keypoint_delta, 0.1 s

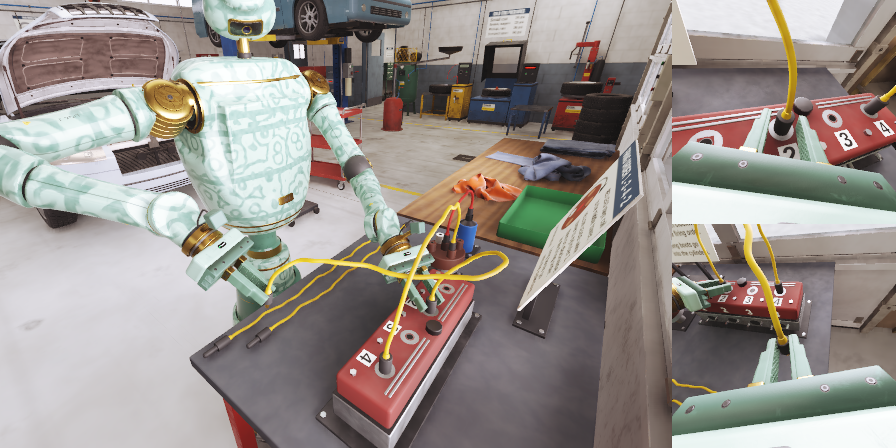R -135 359 435, 75 61 -26, -32 -2 -95, 15. L 184 452 508, 39 45 -80, -90 0 -44, 34. Base. Camera 588, -1 46 89, 100 2 0

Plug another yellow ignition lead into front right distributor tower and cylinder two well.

R508494504493503490503504517 L493490516499503501499503501 B500500500
